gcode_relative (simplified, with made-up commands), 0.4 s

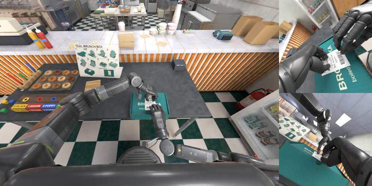R 356 -85 120, 84 14 -52, 51 8 85, 19, tips 15 28 124, 21 62 126, 4 63 125, -13 63 121, -27 65 109. L 443 -91 105, 0 -3 -100, -6 100 -3, 20, tips 15 -29 124, 21 -65 125, 4 -64 125, -12 -65 122, -27 -67 109. Base. Head -1 51. Camera 66 -3 657, 62 -1 -78, -2 -100 0

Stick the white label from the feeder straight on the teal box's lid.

T1 G91 G1 X-0.7 Y0.7 Z-0.2 A0.0 B0.0 C0.0 S16.7
T1 M100 (thumb) 0.0 1.0 -0.9
T2 G91 G1 X0.0 Y0.0 Z0.0 A0.0 B0.0 C0.0 S21.4
